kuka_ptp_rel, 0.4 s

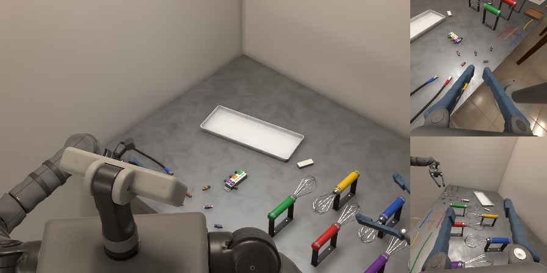R joints -37 41 64 96 -74 92 -122, 334 -583 242, 81 58 -11, 58 -73 37, 124. L joints 50 28 -55 87 117 -78 142, 541 -25 95, -7 -78 -62, -99 15 -7, 22. Camera -780 -170 1515, 73 0 -68, -3 -100 -4

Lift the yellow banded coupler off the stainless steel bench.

L: PTP_REL {A1 1.84, A2 -6.45, A3 -2.54, A4 -11.26, A5 0.33, A6 -3.24, A7 -4.22}
